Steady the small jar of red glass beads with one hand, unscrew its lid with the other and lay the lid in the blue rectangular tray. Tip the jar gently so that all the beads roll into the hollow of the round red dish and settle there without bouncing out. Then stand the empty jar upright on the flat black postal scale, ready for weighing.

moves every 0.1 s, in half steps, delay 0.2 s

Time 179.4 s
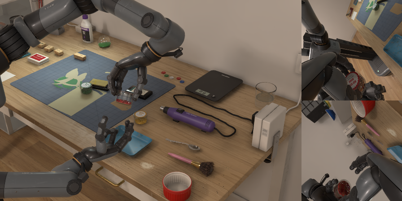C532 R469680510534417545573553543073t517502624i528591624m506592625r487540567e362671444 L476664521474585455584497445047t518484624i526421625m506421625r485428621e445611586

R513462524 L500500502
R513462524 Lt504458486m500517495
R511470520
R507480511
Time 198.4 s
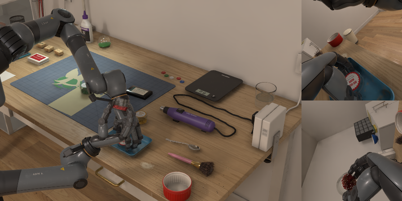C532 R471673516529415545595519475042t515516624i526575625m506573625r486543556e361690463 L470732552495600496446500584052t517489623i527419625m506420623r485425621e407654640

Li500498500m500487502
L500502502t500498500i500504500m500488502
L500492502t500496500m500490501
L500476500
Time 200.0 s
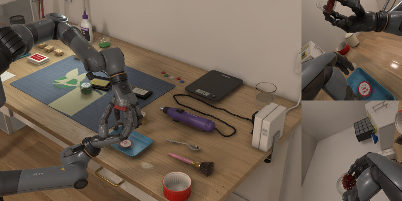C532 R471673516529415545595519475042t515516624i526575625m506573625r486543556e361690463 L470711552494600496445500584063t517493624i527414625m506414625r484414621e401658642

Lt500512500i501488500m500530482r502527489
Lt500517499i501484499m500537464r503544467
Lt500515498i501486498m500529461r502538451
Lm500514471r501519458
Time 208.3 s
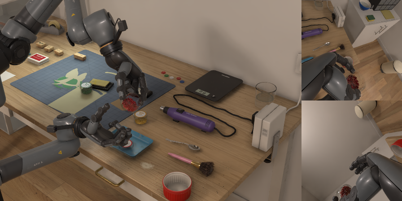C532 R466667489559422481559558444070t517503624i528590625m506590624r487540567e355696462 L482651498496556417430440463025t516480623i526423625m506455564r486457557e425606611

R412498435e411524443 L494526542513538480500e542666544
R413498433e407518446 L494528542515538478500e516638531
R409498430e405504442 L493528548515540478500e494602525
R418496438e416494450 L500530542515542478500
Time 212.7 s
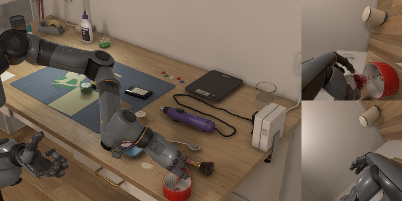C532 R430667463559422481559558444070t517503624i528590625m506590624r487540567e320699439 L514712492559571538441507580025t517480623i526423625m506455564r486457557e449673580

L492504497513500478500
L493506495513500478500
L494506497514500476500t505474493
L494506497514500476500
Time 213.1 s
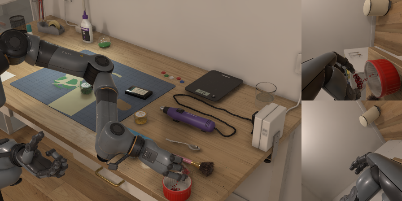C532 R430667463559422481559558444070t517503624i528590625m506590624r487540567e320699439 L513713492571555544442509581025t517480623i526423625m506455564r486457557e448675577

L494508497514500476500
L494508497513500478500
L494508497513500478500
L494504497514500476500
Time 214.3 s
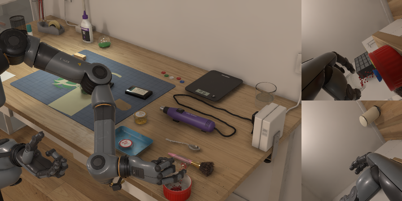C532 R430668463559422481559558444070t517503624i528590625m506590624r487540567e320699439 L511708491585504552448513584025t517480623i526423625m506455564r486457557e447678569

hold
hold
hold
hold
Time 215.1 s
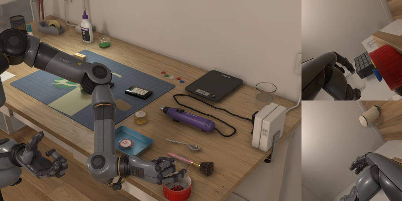C532 R430668463559422481559558444070t517503624i528590625m506590624r487540567e320699439 L511708491585504552448513584025t517480623i526423625m506455564r486457557e447677570

L505468505481500538500t503483497i498517497
L509470505470500552500t503485497i498516497
L513474508465500562500i499515497e509470538
L517478510462500567500t503486497i499514497e509466538
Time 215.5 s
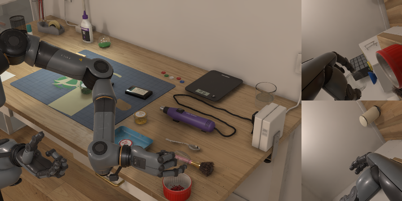C532 R430667463559422481559558444070t517503624i528590625m506590624r487540567e320699439 L512702491582528551445511583025t518481624i526423625m506455564r486457557e449673576

L519480511462500567500t502486498e505470535
L519480511462500567500t502487498i499514498e504472527
L520480513462498567500i499513498
L523482521461496563500
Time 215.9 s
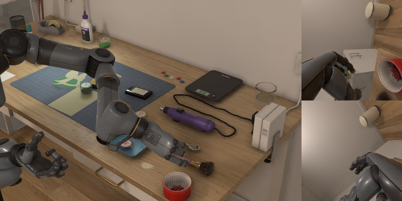C532 R430667463559422481559558444070t517503624i528590625m506590624r487540567e320699439 L515699493555576535441505580026t518481624i526423625m506455564r486457557e450667583

L523488536460492553500
L524496562461480533500
L526504590464466515500
L527510611467458503500
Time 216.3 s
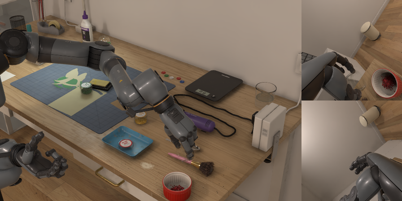C532 R430668463559422481559558444070t517503624i528590625m506590624r487540567e320699439 L519697498516598510435503576026t518482624i526423625m506455564r486457557e449664591

L526512619468452495500
L525514621469450494500
L525514621469450494500
L526516619469452492500
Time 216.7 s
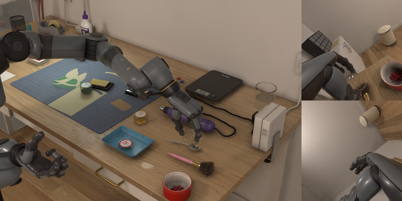C532 R430667463559422481559558444070t517503624i528590625m506590624r487540567e320699439 L525699522515598489414518548026t518482624i526423625m506455564r486457557e438664612

L527516619469452492500
L527516621471450494500
L527516621471448494500
L527518621469448494500t501487498i499512498
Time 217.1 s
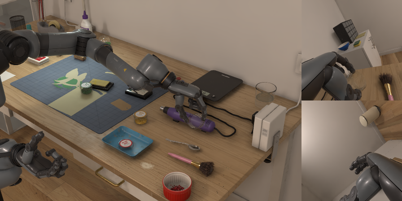C532 R430667463559422481559558444070t517503624i528590625m506590624r487540567e320699439 L532701549527592472405530508026t518482624i526423625m506455564r486457557e425671624

L527520621469450494500e452564497
L526520619471450492500e459560488
L526518619471448492500e469560477
L526518617469448494500e480556469
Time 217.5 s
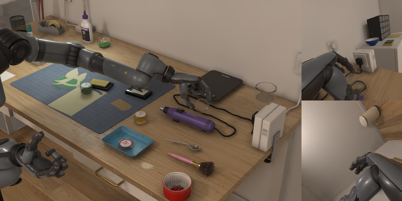C532 R430667463559422481559558444070t517503624i528590625m506590624r487540567e320699439 L538704575544583465412531465026t517481624i526423625m506455564r486457557e414685624

L526518617469450494500e491548462
L526520617471450494500e502540460
L528520615469448494500e512532455
L528520613469448494500e525522455
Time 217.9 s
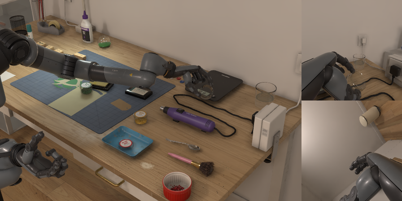C532 R430667463559422481559558444070t517503624i528590625m506590624r487540567e320699439 L544707602561572466434523428026t517481624i526423625m506455564r486457557e411694618

L526520613471448494500e535510454
L526520613471450494500e545500456
L527520607471452494500e556486460
L529528591475458494500e560476462
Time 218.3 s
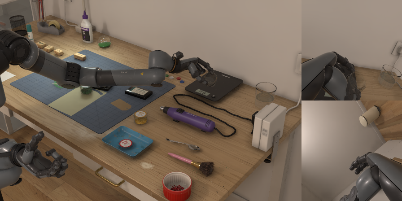C532 R430667463559422481559558444070t517503624i528590625m506590624r487540567e320699439 L550710629576561477467505406026t517481624i526423625m506455564r486457557e418696609

L529536569482468495500e560468464
L525546540490480499500e551468469
L522552517
L515546506
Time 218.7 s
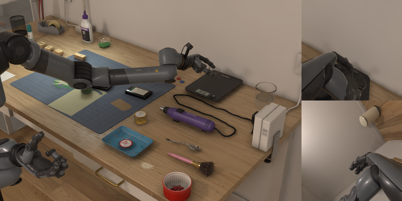C532 R430667463559422481559558444070t517503624i528590625m506590624r487540567e320699439 L557716648583554488493489401026t517481624i526423625m506455564r486457557e430690603

L508536499
L501524496500500500500
L494516497
L492512499
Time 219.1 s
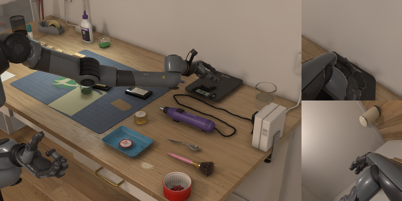C532 R430668463559422481559558444070t517503624i528590625m506590624r487540567e320699439 L559725650583554490495488401026t517481624i526423625m506455564r486457557e435686599

L494506499
hold
hold
hold
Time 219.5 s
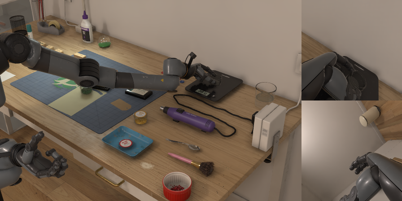C532 R430667463559422481559558444070t517503624i528590625m506590624r487540567e320699439 L558727650583554490495488401026t517481624i526423625m506455564r486457557e434688600

L496502499499500504500
L494506499501500508500
L494506499501500508500
L496504499501500506500
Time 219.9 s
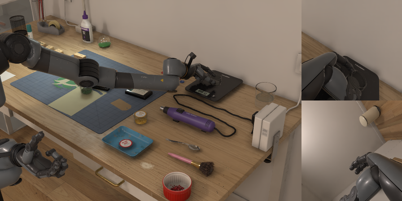C532 R430667463559422481559558444070t517503624i528590625m506590624r487540567e320699439 L557727650582556490496488401026t517481624i526423625m506455564r486457557e434688600

hold
hold
Lt501490499i499509499
Lt500497500i500503500
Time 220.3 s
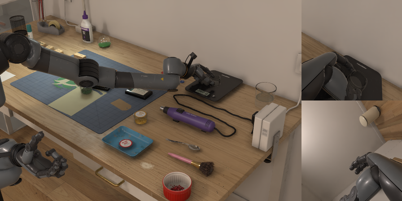C532 R430667463559422481559558444070t517503624i528590625m506590624r487540567e320699439 L557728650580559490496488401026t518481624i526423625m506455564r486457557e434688600

Lt500501500i500499500
Lt500501500i500499500
Lt500502500i500498500
L500500500t500502500i500498500
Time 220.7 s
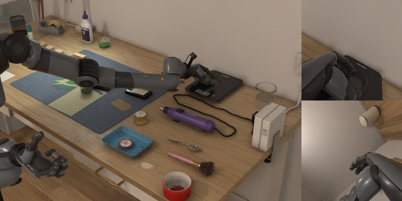C532 R430667463559422481559558444070t517503624i528590625m506590624r487540567e320699439 L557728650580559490496488401028t518483624i526421625m506455564r486457557e434688600

Lt500508500i501495500m500500502r500501501
Lt500512500i501490500m500501505r500501505
Lt499513500i501490500m500502507r500503507
Lt499508500i500494500m500501508r500502507
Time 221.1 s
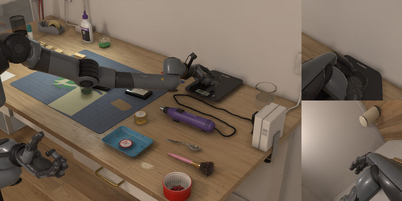C532 R430667463559422481559558444070t517503624i528590625m506590624r487540567e320699439 L557728650580559490496488401034t518487624i527418625m506455564r486457557e434688600

Lr500501505
Lm500499504r500500503
L498498500r500500502
L494488501
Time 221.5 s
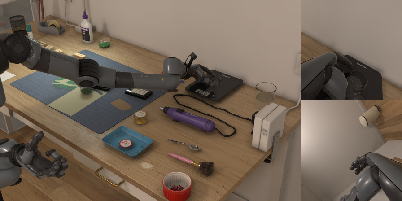C532 R430667463559422481559558444070t517503624i528590625m506590624r487540567e320699439 L557728650580559490496488401048t517497624i528410625m506456573r487460565e434688600

L488476500m500500501
L480460499
L468450497
L453442491
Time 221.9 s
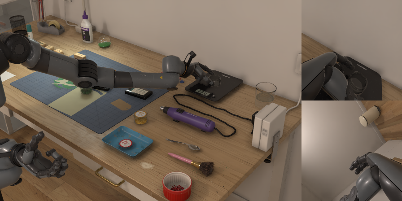C532 R430667463559422481559558444070t517503624i528590625m506590624r487540567e320699439 L555725650580559490496488401048t517497624i528410625m506456575r487460566e429691603

L438440481
L427438471
L422440467e432530523
L434452470
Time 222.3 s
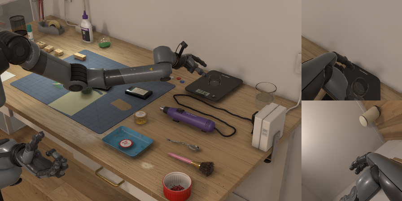C532 R430667463559422481559558444070t517503624i528590625m506590624r487540567e320699439 L543712647580559490496489401048t517497624i528410625m506456575r487460566e416699608

L454468479
L477484489
hold
hold
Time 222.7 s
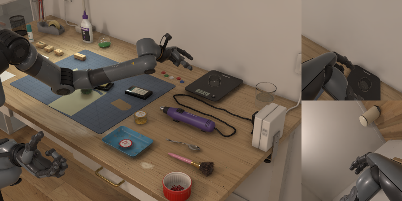C532 R430667463559422481559558444070t517503624i528590625m506590624r487540567e320699439 L530702642580559490496489401048t517497624i528410625m506456575r487460566e407703611

hold
hold
hold
hold
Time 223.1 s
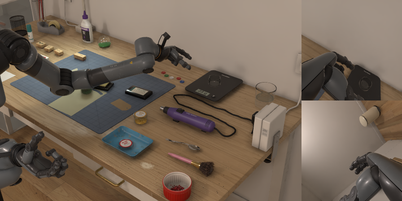C532 R430667463559422481559558444070t517503624i528590625m506590624r487540567e320699439 L530702642580559490496489401048t517497624i528410625m506456575r487460566e407703611

hold
hold
hold
hold
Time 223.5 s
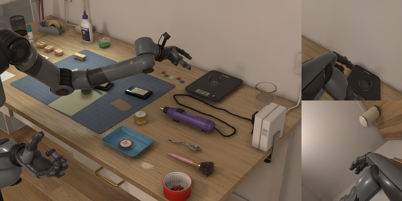C532 R430667463559422481559558444070t517503624i528590625m506590624r487540567e320699439 L530702642580559490496489401048t517497624i528410625m506456575r487460566e407703611

done
